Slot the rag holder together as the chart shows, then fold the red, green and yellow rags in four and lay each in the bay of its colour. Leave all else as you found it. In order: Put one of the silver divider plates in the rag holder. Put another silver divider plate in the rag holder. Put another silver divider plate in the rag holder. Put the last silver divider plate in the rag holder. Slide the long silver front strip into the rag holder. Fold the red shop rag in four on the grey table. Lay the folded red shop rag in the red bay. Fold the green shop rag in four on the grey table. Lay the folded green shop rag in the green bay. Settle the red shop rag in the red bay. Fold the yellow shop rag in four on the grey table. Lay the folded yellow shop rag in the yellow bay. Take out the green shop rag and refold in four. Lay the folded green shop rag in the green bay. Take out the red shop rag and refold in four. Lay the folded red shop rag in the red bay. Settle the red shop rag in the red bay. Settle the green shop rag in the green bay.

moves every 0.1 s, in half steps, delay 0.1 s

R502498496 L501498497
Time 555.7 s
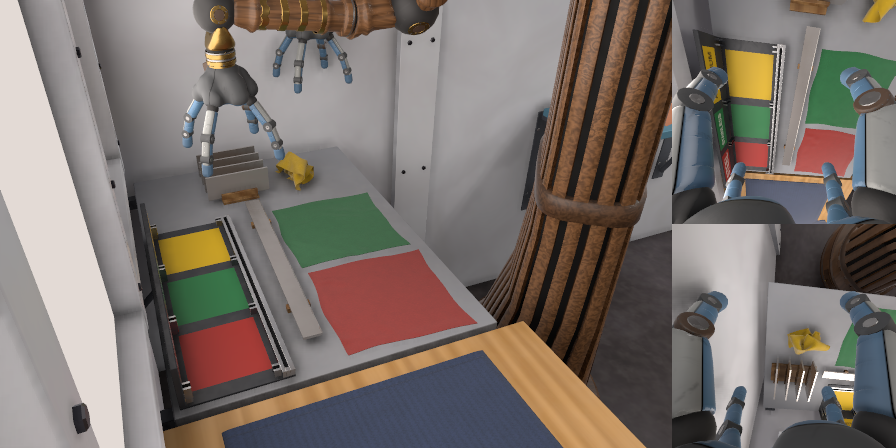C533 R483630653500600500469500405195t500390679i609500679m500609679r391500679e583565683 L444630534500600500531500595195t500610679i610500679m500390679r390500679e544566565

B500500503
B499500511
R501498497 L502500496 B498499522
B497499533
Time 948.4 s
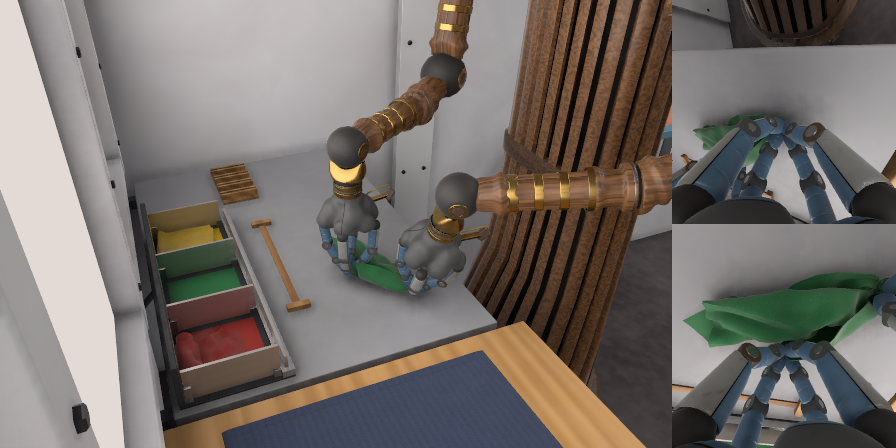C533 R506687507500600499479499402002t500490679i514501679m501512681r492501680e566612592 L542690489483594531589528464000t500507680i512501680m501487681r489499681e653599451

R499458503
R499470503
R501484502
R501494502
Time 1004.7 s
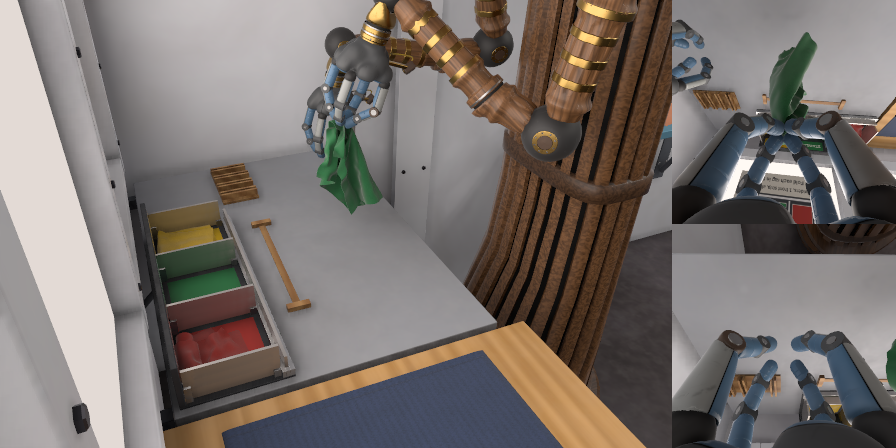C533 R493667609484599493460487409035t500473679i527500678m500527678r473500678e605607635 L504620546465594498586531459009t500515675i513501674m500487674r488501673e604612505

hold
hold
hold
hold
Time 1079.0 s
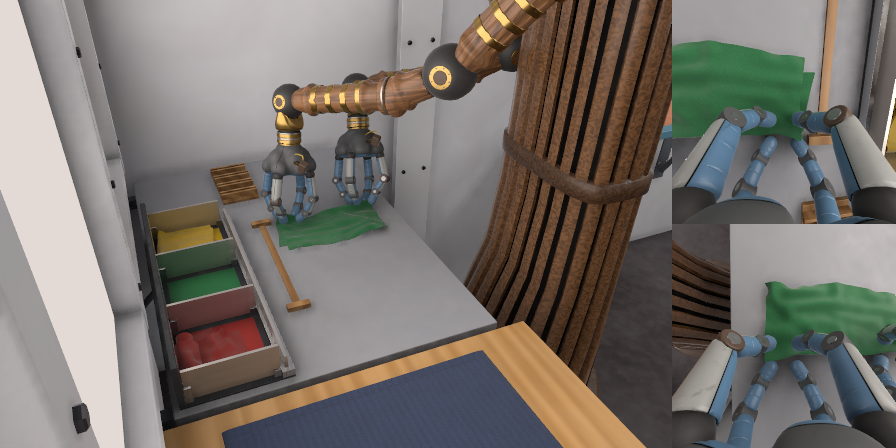C533 R516687580502589454408520533048t500466679i533500678m500533678r467500678e616606623 L469687560496596473463474411048t500535679i533500678m500467678r467500679e559589528

R490460528503478515500t500487500r486500500 L506460491512476499500
R490472514506476520500 L516472477518472495500
R489482502507476522500 L522482468522472493500
R489488495507478522500 L525488466522472493500
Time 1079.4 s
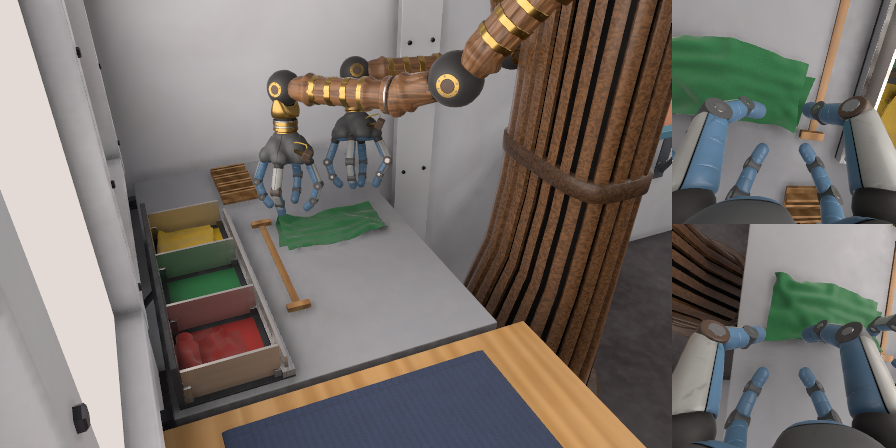C533 R513679585499590457402507517079t500450679i549500678m500549678r451500679e617605626 L471679558501599483480484403079t500550679i549500679m500451678r451500679e563594522

R491490497507480522500 L525490466522472493500
R491490497506478520500 L525490466523472491500
R491490497506478520500 L525490466523474491500
R491490497506478523500 L526492468523474491500
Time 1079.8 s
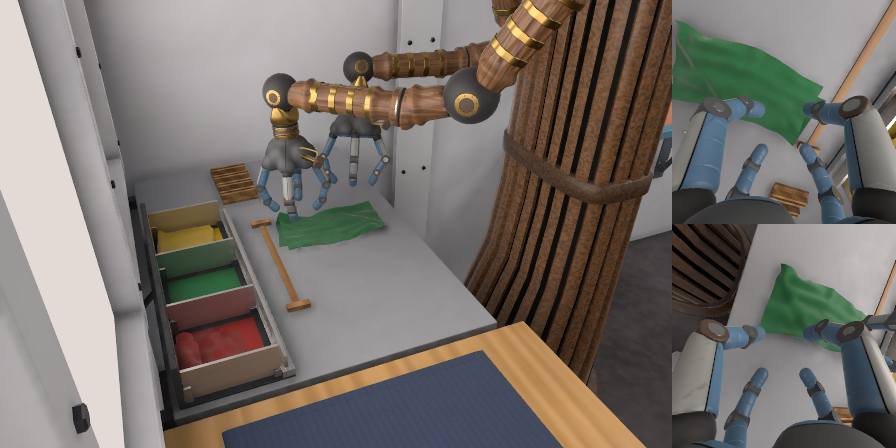C533 R510677585492591460400491500079t500450679i549500679m500549678r451500679e619604629 L476677551508600501501501400080t500550679i550500679m500450678r450500679e570600516

R492490496506478523500 L526492468523474491500
R492490498507478522500 L526490468522474493500
R491490497506478520500 L526490470523472494500
R489492495502476518500 L524492474523472494500
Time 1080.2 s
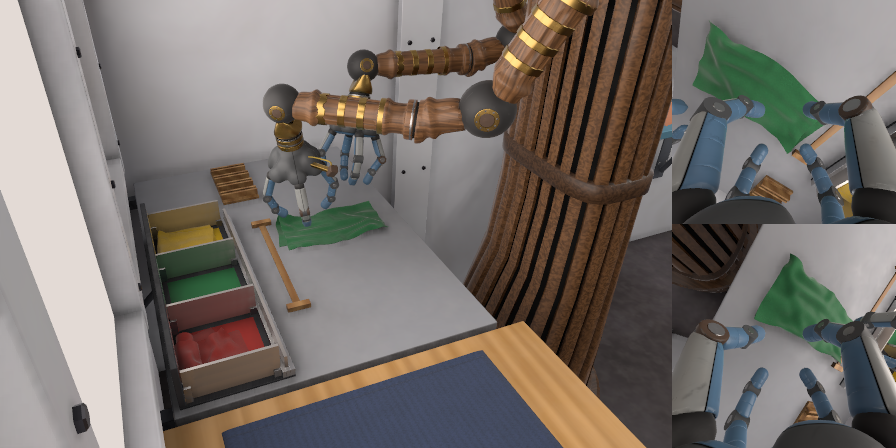C533 R507675584484591463405476482080t500450679i549500679m500549678r451500679e620603633 L481675545510597520521517404080t500550679i550500679m500450678r450500679e578604510

R490494492499474513500 L523496480521470495500
R489496491497472509500 L523498487517468496500
R487498487493470505500 L522498493515468497500
R487498487493468500500 L521498498516468499500
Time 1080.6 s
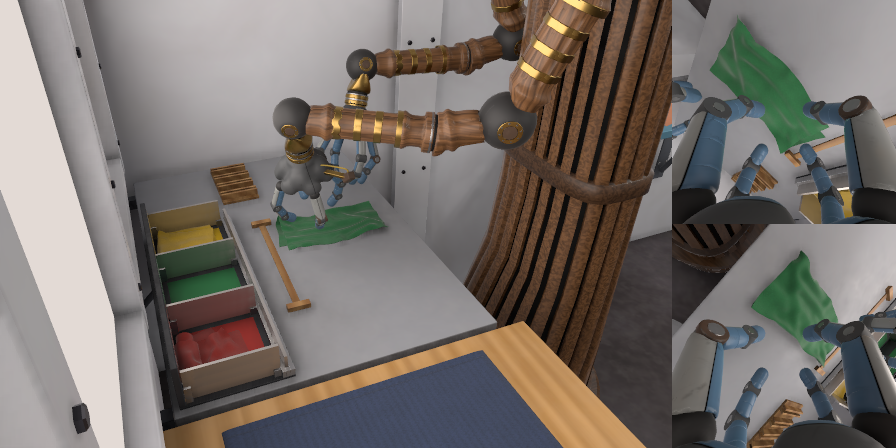C533 R504674583484589458413467463080t500450679i549500679m500549678r451500679e616604635 L486674542506593536543530415080t500550679i550500679m500450678r450500679e586608506

R487498485492466498500 L522500500514468500500
R487500485492466498500 L523500501514468500500
R487500485492466498500 L521500503514466500500
R489498483491466497500 L521500503514466500500
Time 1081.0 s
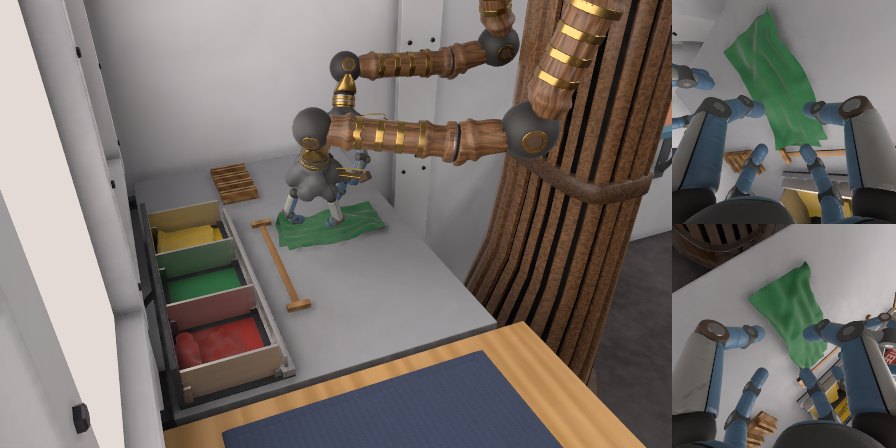C533 R501675579497586450425465445080t500450679i549500679m500549678r451500679e605608633 L490674543496589546563538432080t500550679i550500679m500450678r450500679e598611502

R489498483491466497500 L521500503514468500500
R486500483492466498500 L521500503513468501500
R486500483492466498500 L521500503513466501500
R487500485492466498500 L521500503514466500500
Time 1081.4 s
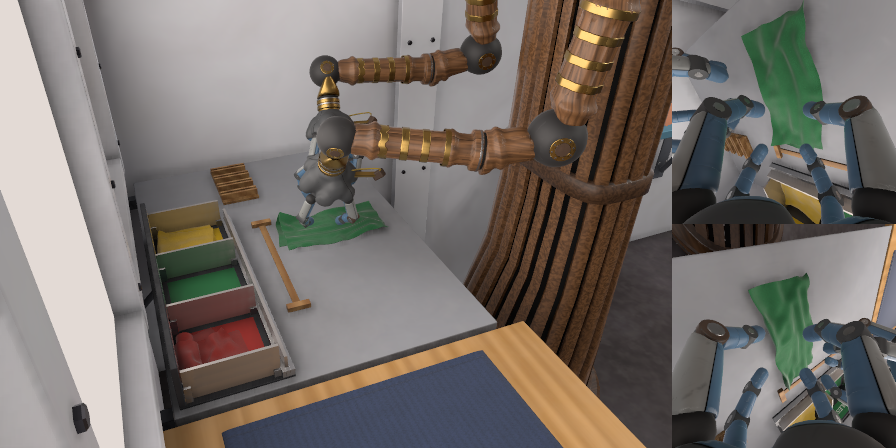C533 R499675576512582445441461430080t500450679i549500679m500549678r451500679e592611627 L493674544484584551578543454080t500550679i550500679m500450678r450500679e610613498

R487498485492466498500 L521500503514468500500
R486498483493466497500 L522500504514468500500
R488500482493466497500 L522500504513466501500
R488504479493468497500 L519504506513468501500
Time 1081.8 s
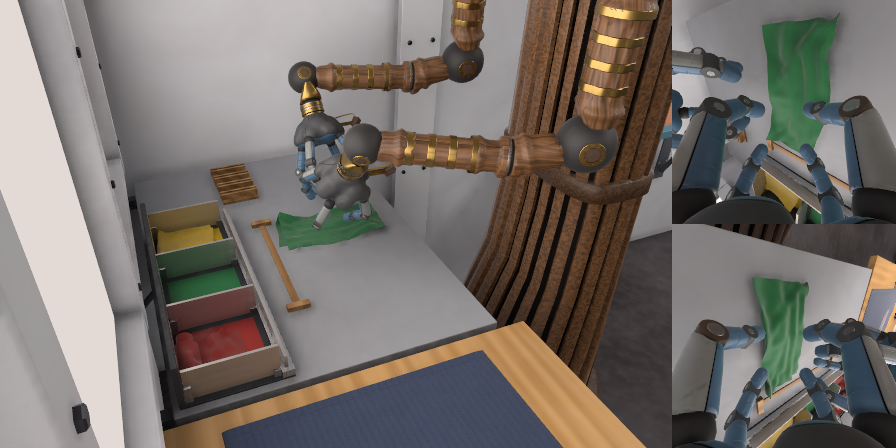C533 R496674572528578444460456419080t500450679i549500679m500549678r451500679e578613618 L497674545471579554587545480080t500550679i550500679m500450678r450500679e622613493

R495512472493472497500 L513514515512474499500
R502518467496478498500 L506522523508480502500
R505520472 L500522524504490502500
R505516479501498502500 L499516520
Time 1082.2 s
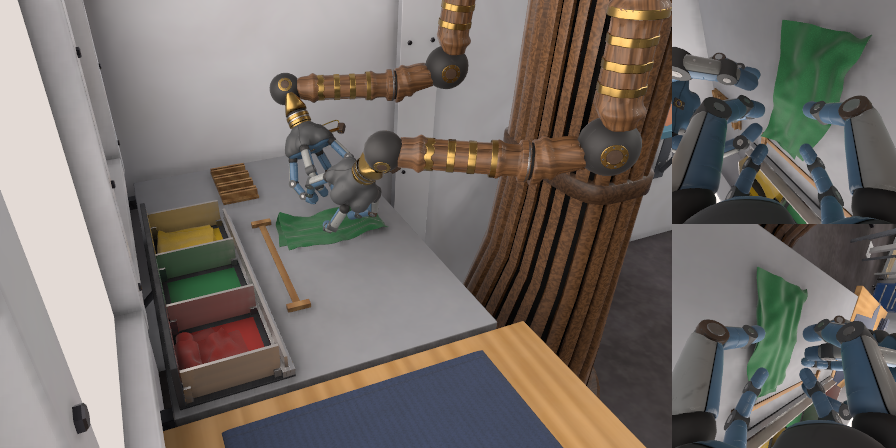C533 R495678566540575447475453415080t500450679i549500679m500549678r451500679e570613611 L498678549461576553589546499080t500550679i550500679m500450678r450500679e627613492

R506508491 L500508510
hold
hold
R502500499 L502498499
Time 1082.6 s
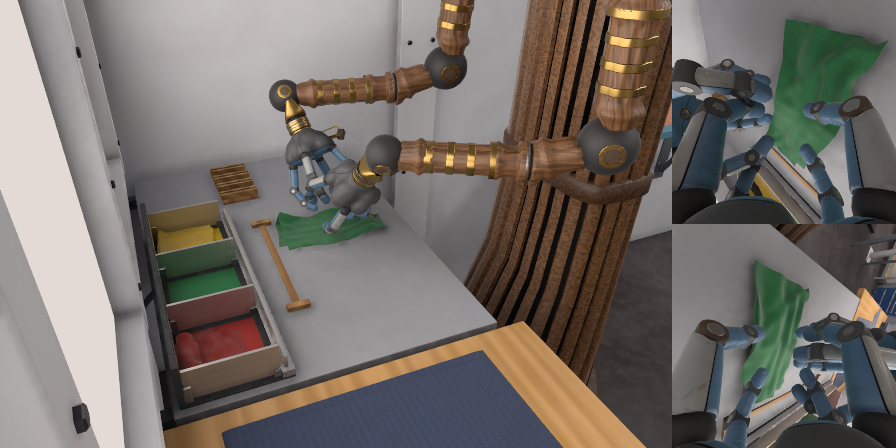C533 R496679564539575447475453415080t500450679i549500679m500549678r451500679e571613611 L498680551461575553589546499080t500550679i550500679m500450678r450500679e626613492

Rt500504500i497500500m500497500r503500500 L500500500t500496500i497500500m500503500r503500500
R502502499497504499500t500502499r503500499 L498504501503504501500t500498500m500502500r503500500
R502510499496510498500t500501500i500500501m500501500r500500501 L496510501504508502500t500499500i500500501m500499500r501500500
R503524498496512498500t500501500i499500500m501500500r501500500 L494524502504512502500t500499500i500501500m500500501r501500500
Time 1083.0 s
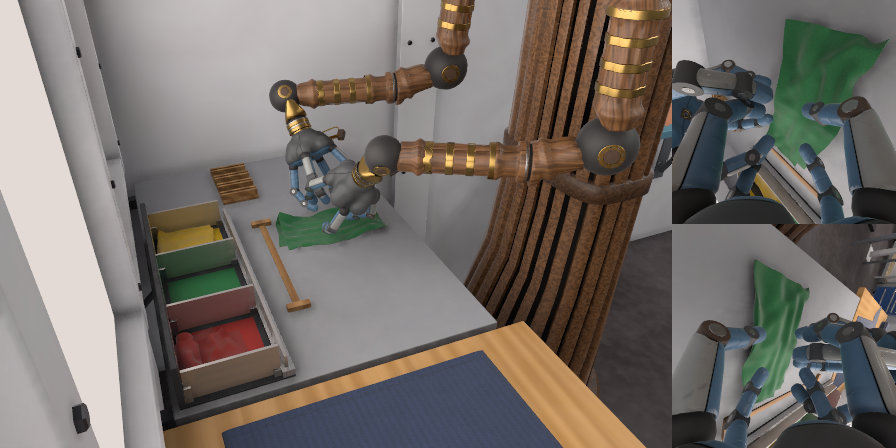C533 R496680564539574445473452416075t500453678i547500679m500547678r453500678e572613612 L497680551462575555588547498076t500547679i547500679m500452678r453500679e625613492

R503532498496510498500t500504500i495500499m500495499r505500499 L492532503504512502500t500496499i495500499m500505499r505500499
R502530499t500501500i498500500m500498500r502500500 L496530501t500499500i498500500m500503500r501500500
R502522499500504500500t500502499i495500499m500496499r504500499 L502522499t500498499i496500499m500503499r504500499
R503510501t500503499i494500499m500496499r505500499 L504510499t500501501i501500501m500499501r500500501
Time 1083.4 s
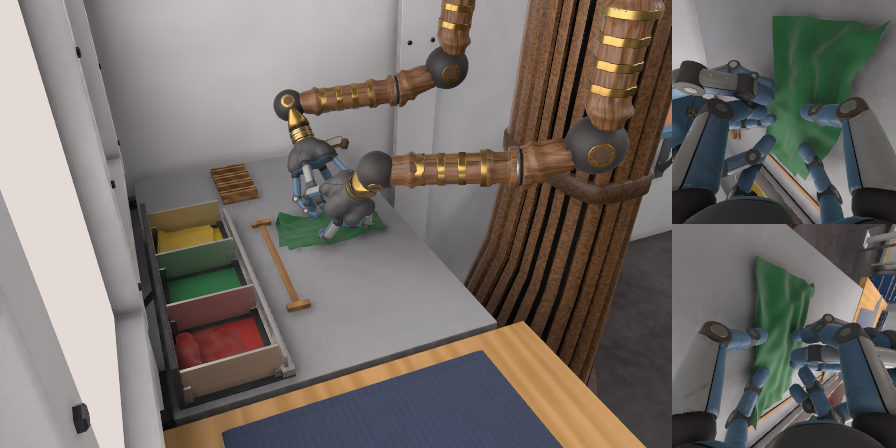C533 R496687564537572441467451419071t500455678i545500678m500545678r455500678e572613612 L496687551465573558588548493071t500545678i545500678m500454678r455500678e621613494

R502504503 L503504498t500497501i496500501m500503501r504500501
R499502503 L505504497
R498502501t500501500i497500499m500497500r503500500 L504506495t500497501i495500500m500505500r505501500
R499502503t500501500 L504506495t500496501i494500500m500506500r505501500
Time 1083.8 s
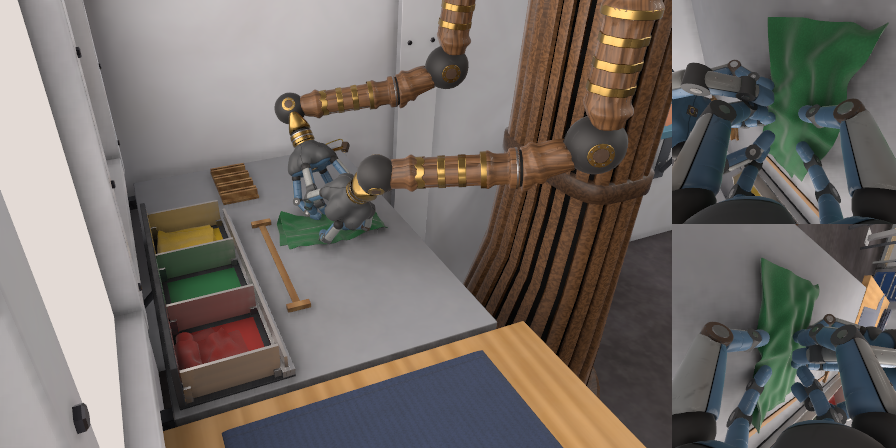C533 R496688564536573441467451419064t500459677i539500677m500542677r460500677e571613612 L496688551465573558588548493064t500540678i542500679m500456679r459499679e621613494

R499504503 Lt500497501i494500500m500505500r505501500
R499504503t500501501i498500500m500498500r501499500 L505506497t500496501i494500500m500505500r504501501
R499504503r501499500 L505506497t500496500i494500499m500506499r505501500
R501504504i498500500m500498500r501499500 L504504495t500496500i494500499r505501500
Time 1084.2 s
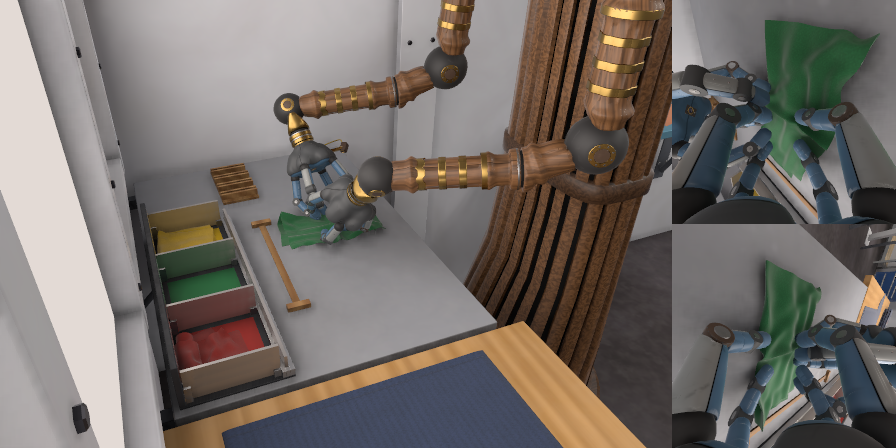C533 R495688565536573441466451419057t500462677i537500677m500539677r463501677e571613611 L496689550465573558588548493051t500533678i536500679m500462679r466498679e622613494

R501504504t500500501i498500500m500498500r501499500 L504504495t500496501i494500500m500505500r505502500
R501506504i498500500m500498500r501499500 L504504495i495500500m500504500r504501500
Rt500499501i498500500m500498500 L505504497t500497501i495500500m500504500r504501500
R501506502t500498501i498500500m500498500r501498501 L505504497t500496501i494500500m500505500r504501501
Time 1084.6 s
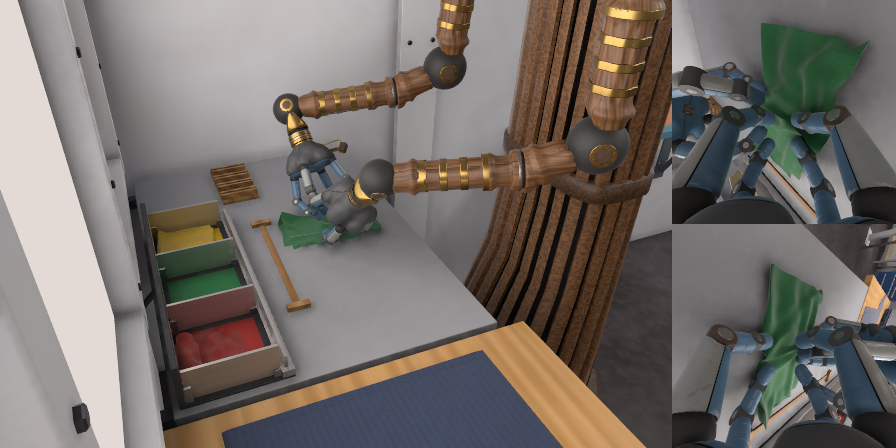C533 R494689566536573441466451419051t500466676i535500677m500537677r466502676e570613611 L497689549465573558588548493039t500527678i529500679m500468679r472499678e622613493

R501506504i498500500m500498500 L504504495t500496501i495500500r504501501
R501506504t500498502i498500500m500498500r500498501 L504506495t500496501i495500500m500504501r504501501
R501508504i498500500 L504506495t500496500i494500500m500505500r505501500
R501508504t500497502m500498500r499498501 L505504497t500496500i494500500m500505500r505501500
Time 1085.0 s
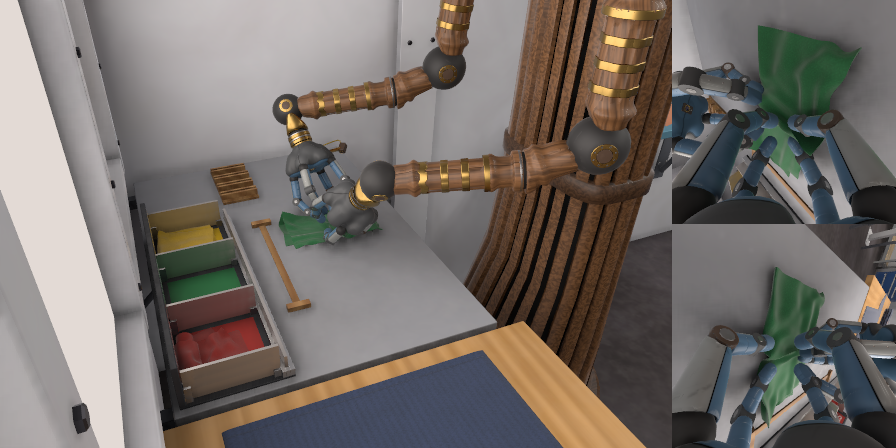C533 R494689566536573441467451419046t500469675i533500677m500535677r469502676e570613610 L497690549464573558588548493028t500520678i524500679m500472679r479498679e622613493

R501508504t500497502i498500500m500498500r499498501 L505504497t500496500i494500499m500506499r505502500
R501508504r499497501 L504506495t500496501i494500500m500505500r505502501
R501508504t500496503i498500500m500498500 L504506495t500496501i494500500m500505500r505502500
Rt500496503i498500500r498497502 L504504495t500496501i495500500m500505500r505502500
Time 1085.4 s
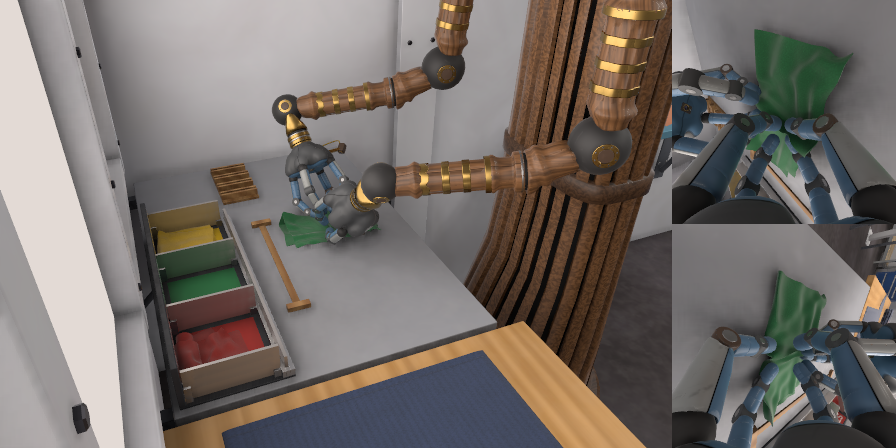C533 R493690567536573441467451419041t500472674i531500677m500533677r472503675e569613610 L498691548464573558587548493016t500514678i517500679m500479679r484498679e623613493

R501508502m500498500r498497502 Lt500496500i494500499m500506499r506502499
Rt500496503i498500500m500498500r498497502 Lt500495500i494500499m500506500r507503499
Ri498500500r498496502 Lt500494500i494500500m500505500r508504499
Rm500498500 Lt500494499i493500499m500505500r503504498
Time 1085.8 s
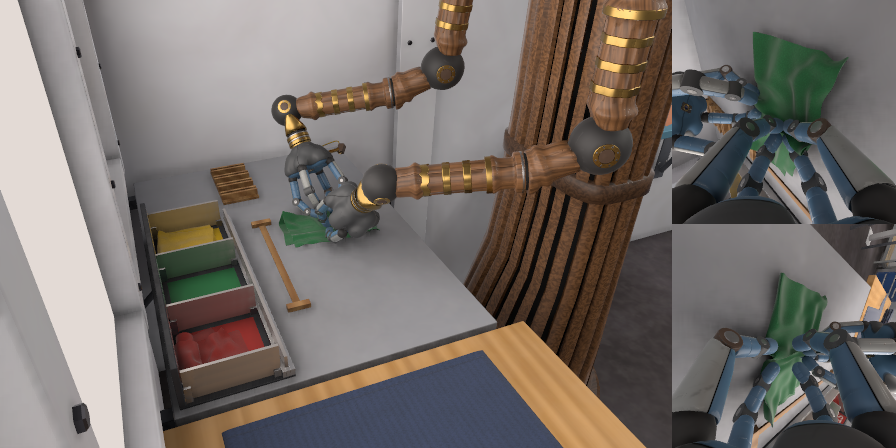C533 R493690567536573441467451419037t500475674i529500677m500531677r474504675e568613610 L498691548464573559587548493007t500511680i512499680m500484679r486496681e623613493

Rt500496503i498500500r498496502 Lt500499498i491501500m499507499
Rm500498500 Lt500499498i490501499m499507499
Ri498500499m500498499r498497501 Li490501498m499508499
Rt500498502i496500499m500496499r501497501 Lm500509500
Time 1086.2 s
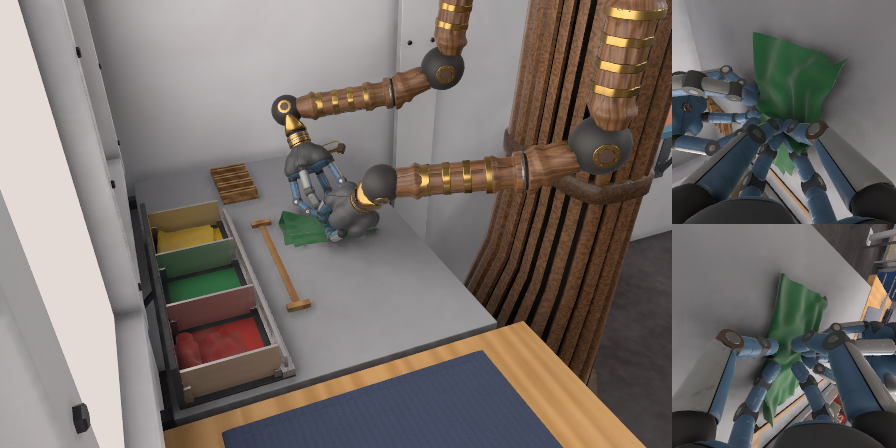C533 R493691568536573441467451419034t500476675i527500677m500529677r476503675e569613610 L498691548464573559587548493004t500511680i510499683m500487681r485496680e623613493

R504504499t500501500i490500496m500490496r506497498 Lm500510499
R504502499t500504499i487500494m500487494r510497496 L503502498498502501500t500496498m500510497r505504497
R504500499500504500500t500504499i489500495m500489495r509497496 L503500498497506499500t500492496i486501493m500512491r511503495
R504496499501512502500m500493497 L503498498497510499500t500488493i478500489m500518487r517503491
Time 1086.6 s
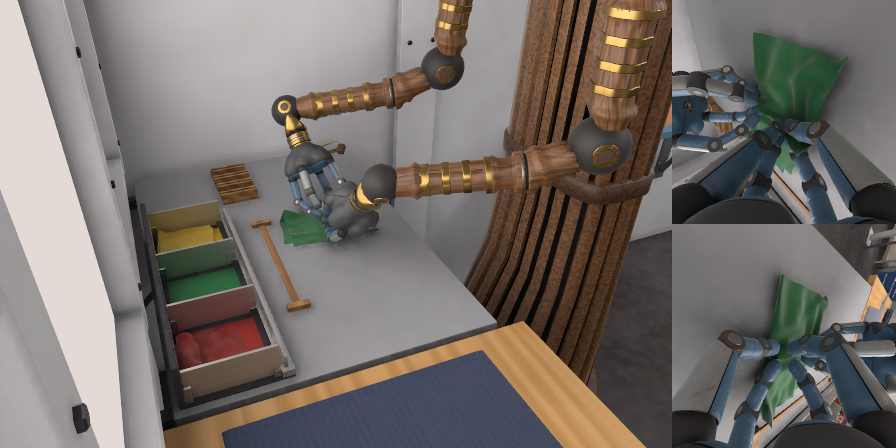C533 R493691568536573441466452419020t500479674i517500672m500519673r482501673e569613610 L498691548465573559587548492002t500512680i510500684m500490683r485497680e622613493

R504490499504520502500t500503499i497500499r504499498 L502494499496520498500t500484491i473500485m500523483r522503487
R507486500507528503500i498500500m500498500r503500500 L500488500493528497500
R506486498507532503500t500502500i498500500m500498500r502500500 L498484501493532497500m502522486
R506480498505530504500 L498478501492530496500
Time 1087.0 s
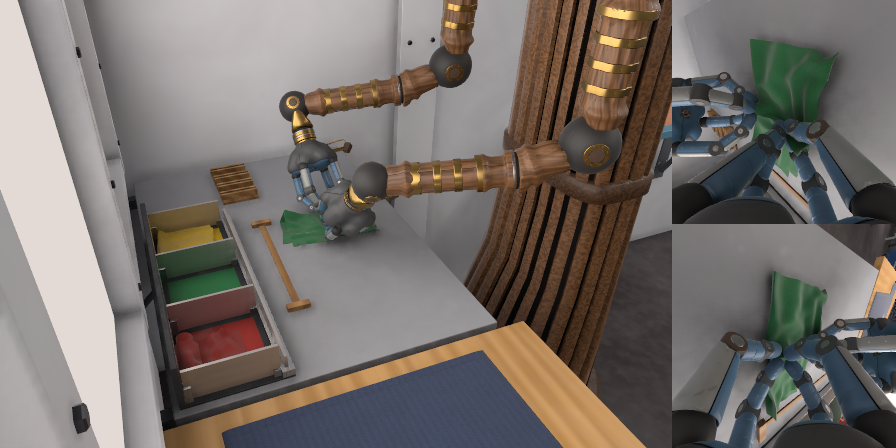C533 R493689567524576440454455424012t500482673i512500671m500514671r488500671e579613618 L498689548476575561585547476001t500511680i507500682m498490681r486497680e616613495

R505458497505520504500t500502501i498500500m500498500r502500500e538496537 L498458501492520496500
R503444498504510502500t500502500i497500500m500497500 L501442502492510498500
R502452496504504502500m500497499r503500499 L501450502494504499500
R503468498t500503499i496500499m500496499r504500499 L503468501496502498500
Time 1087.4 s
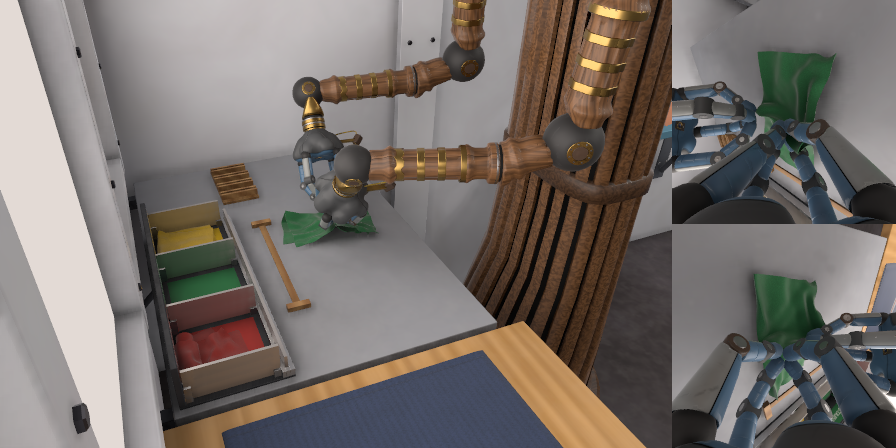C533 R493680567515579441445457429009t500484674i511500672m500513672r488500672e586612624 L498680548484579559582544463002t500511680i507500682m498490681r486497680e612613497

Rt500493505i510500507m500510507r490501507
Rt500495505i508501507m500507507r492501507 L500496500
Rt500497505i506501506m500505506r494501506
R502498499t500502502i499500502m500498502r501500502
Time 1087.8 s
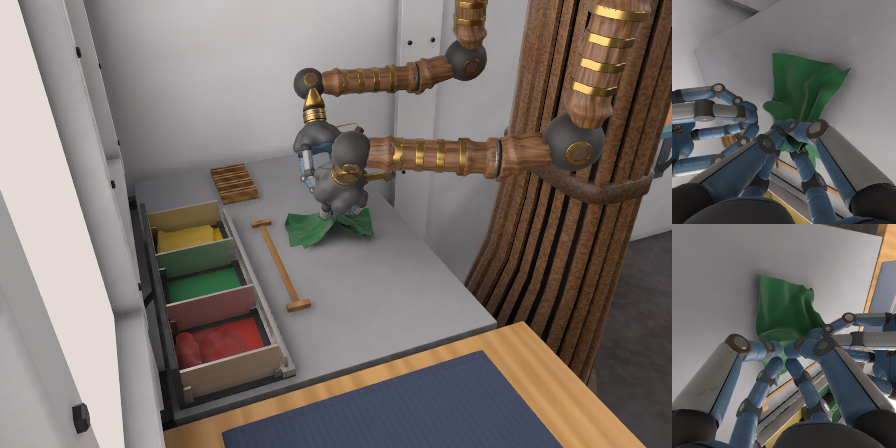C533 R493678567515579441445457429020t500479678i518500678m500520678r482500678e586612624 L498678548486580558582542462002t500511680i507500682m498490681r486497680e612613497

Rt500505500i496500500m500495500r504500500
Rt500506500i495500500m500494500r505500500
R502500499t500506500i495500500m500494500r505500500
R502500499503498501500t500505500i495500500m500494500r505500500
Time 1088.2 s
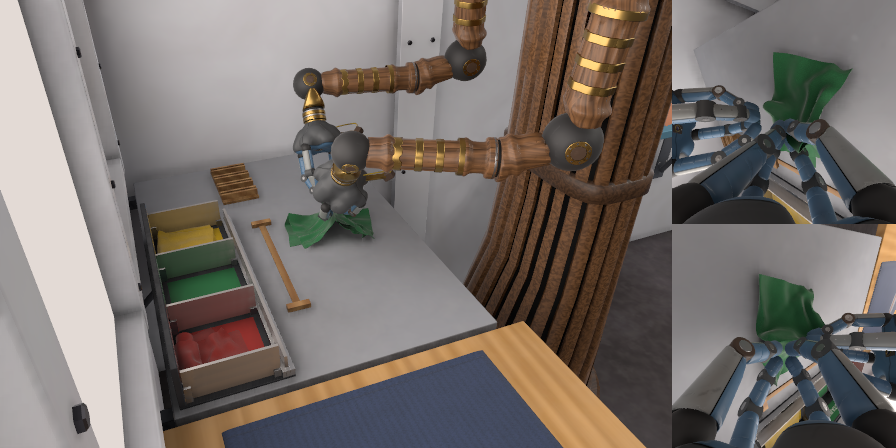C533 R493678567515579441445457429010t500485679i515500679m500515680r485500679e586612624 L498678548486580558582542462002t500511680i507500682m498490681r486497680e612613497

Rt500506499i494500499m500493499r506500499
Rt500506499i494500499m500493499r506500499
Rt500506499i494500499r507500499
Rt500505497i492500496m500491495r507500496
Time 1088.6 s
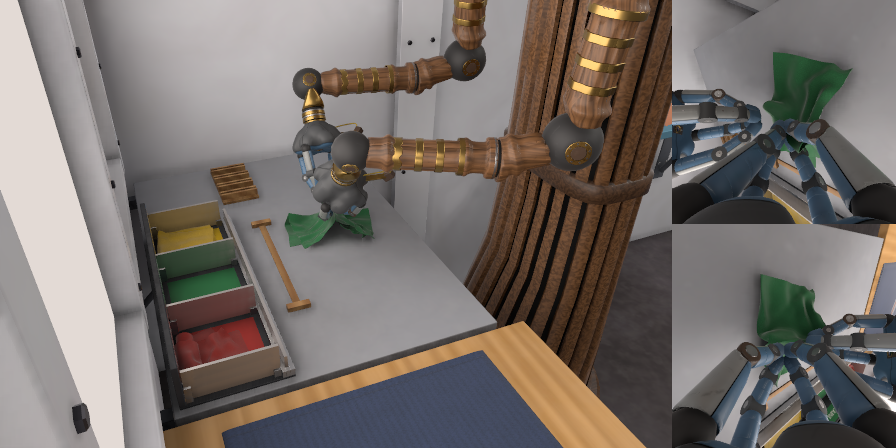C533 R493678567515580442446458428003t500489680i512500680m500512681r488500680e585612624 L498678548486580558582542462002t500511680i507500682m498490681r486497680e612613497

Rt500506497i491500496m500490495r509500496
Rt500507496i491500495m500490495r509500495
Rt500507497
R503498498
hold
Rt500506497r508500496
